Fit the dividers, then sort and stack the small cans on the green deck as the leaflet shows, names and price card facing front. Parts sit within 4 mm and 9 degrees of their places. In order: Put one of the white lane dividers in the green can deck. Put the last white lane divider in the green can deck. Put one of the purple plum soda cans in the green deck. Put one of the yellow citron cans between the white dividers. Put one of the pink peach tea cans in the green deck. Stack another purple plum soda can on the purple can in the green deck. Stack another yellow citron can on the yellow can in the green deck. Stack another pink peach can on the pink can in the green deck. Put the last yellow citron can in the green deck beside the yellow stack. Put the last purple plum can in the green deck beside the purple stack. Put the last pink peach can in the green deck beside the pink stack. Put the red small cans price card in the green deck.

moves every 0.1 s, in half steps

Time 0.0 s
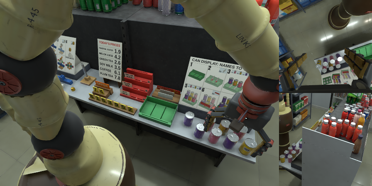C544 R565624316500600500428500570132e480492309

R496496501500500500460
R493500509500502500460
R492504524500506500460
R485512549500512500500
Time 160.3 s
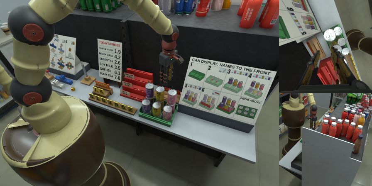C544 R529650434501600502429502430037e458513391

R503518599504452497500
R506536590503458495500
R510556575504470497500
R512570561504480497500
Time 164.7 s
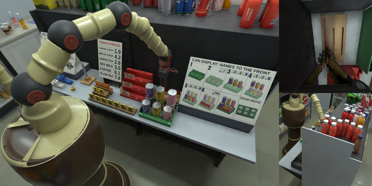C544 R531699468502600505457505410001e472554417

hold
hold
hold
R497488496
R497480496
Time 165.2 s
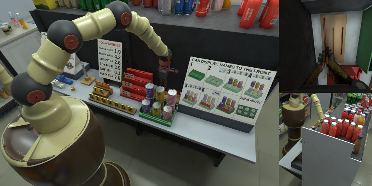C544 R531698468502600505457505410001e472554417

R499472496
R497468496
R497454492
R494436487
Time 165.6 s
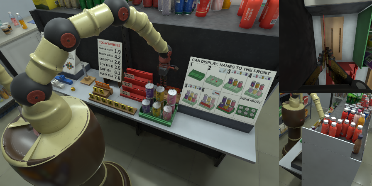C544 R530692468502600505457505410001e470549416

R493412483
R489396480
R489388480
R488388478
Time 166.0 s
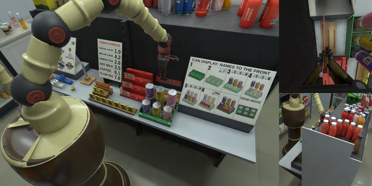C544 R529672464503600505457506410001e465533410

R488392474
R482398464
R473410445
R464426427498500500500
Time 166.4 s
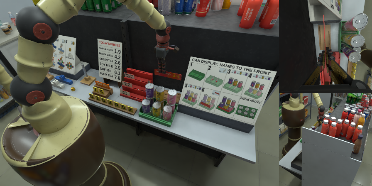C544 R525652457503600505457506410001e457518401

R456450412
R453470404496500501500
R452488400
R452496398496500501500
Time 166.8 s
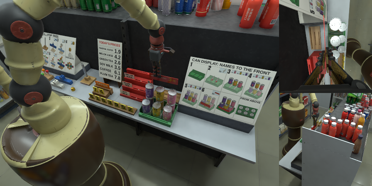C544 R515645435504600504457505410001e448507390

R452498398496500501500
R452500398496500499500
R452510402496500499500
R453526410
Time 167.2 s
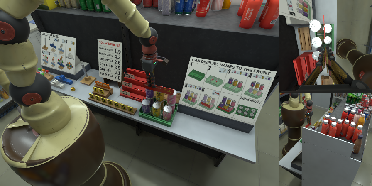C544 R506646417505600503457505410001e440500379

R464548427496500501500
R473568444496500501500
R485582466
R491588483
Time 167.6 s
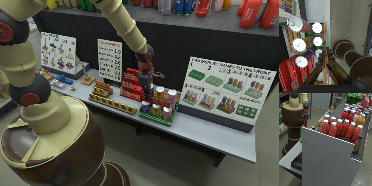C544 R501662405504600501457502410001e445504378

R495588495
R496586501e558556533
R498586502e558558531
R498582502e555562528
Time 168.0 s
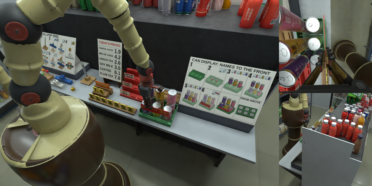C544 R501678405504600501457502410001e456515384

R498566500e542552524
R500544500
R498528500
R496518499
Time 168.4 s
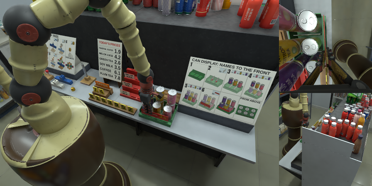C544 R501690405504600501457502410001e463523387

R498508500
hold
hold
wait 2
R498498500
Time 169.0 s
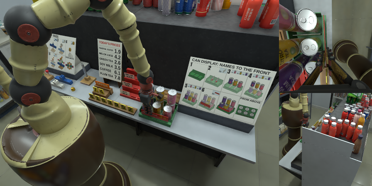C544 R501691405504600501457503410001e464524387

R498502502
R496504503
R496506501
R496504501
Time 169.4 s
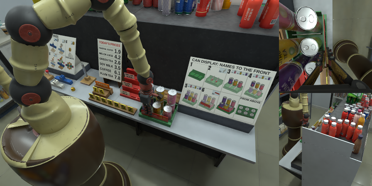C544 R501693406504600501457503410001e464525388

R492502501
R492502501
R492504501502500502500
R494508501503500504500
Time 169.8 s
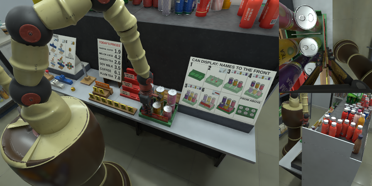C544 R500694406504600501457503410001e464526388

R496510501503500506500
R498510500503500506500
R496510499
R496506499
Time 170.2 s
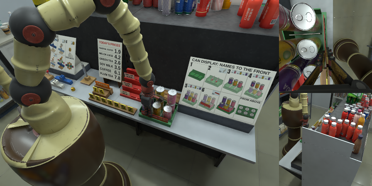C544 R501696406502600502457503410001e467528388

hold
R496498501
hold
hold
R496498501500500500514
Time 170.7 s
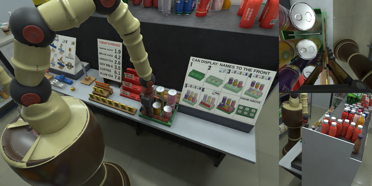C544 R501696406502600502457503410001e467529388

hold
R494498499
hold
R496492499500500500504
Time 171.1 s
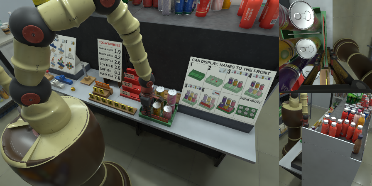C544 R500696406501600502457503410015e467529388

R500482500
R500472500
R498466498
R494458491
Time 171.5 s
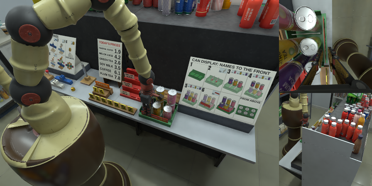C544 R500691405501600502457503410020e465525387

R489446483
R485428472
R480416461
R474412447498500502540
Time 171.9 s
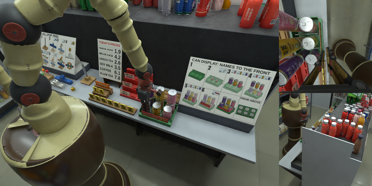C544 R498679400502600503457503410006e456514380

R465420435496500503540
R464430429496500503540
R467438430496500503540
R473450444496500503540
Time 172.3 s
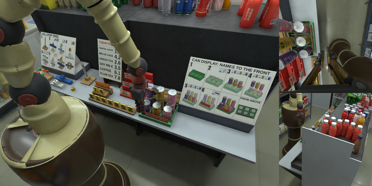C544 R491662385501600501457502410011e444502370

R479464459496500503540
R486480476496500503540
R493490491498500500540
R498496498498500500538
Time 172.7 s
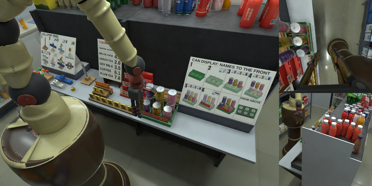C544 R488659381500600500457500410045e439498366

hold
hold
hold
hold
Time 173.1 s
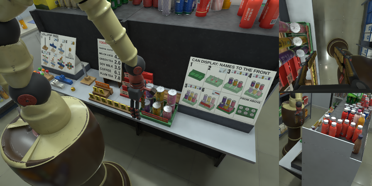C544 R489659381500600499457500410070e439498366

hold
hold
hold
hold
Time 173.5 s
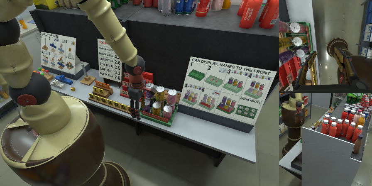C544 R489659381500600499457500410070e439498366

R498498500
hold
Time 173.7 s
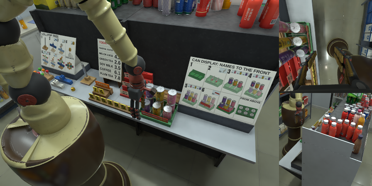C544 R489659381500600499457500410070e439498366

hold
hold
hold
hold
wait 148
done
